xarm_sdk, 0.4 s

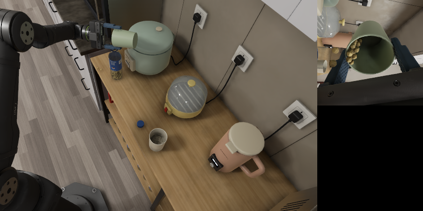R 684 -125 267, 0 -99 12, 43 11 90, 74. Camera 12 -412 891, 53 5 -84, 25 -96 10
arm.set_servo_cartesian([684.4, -125.3, 267.3, 82.4, 25.1, -3.1])
arm.set_gripper_position(573)

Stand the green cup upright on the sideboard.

arm.set_servo_cartesian([680.2, -124.8, 268.0, 82.6, 14.5, -1.7])
arm.set_gripper_position(530)
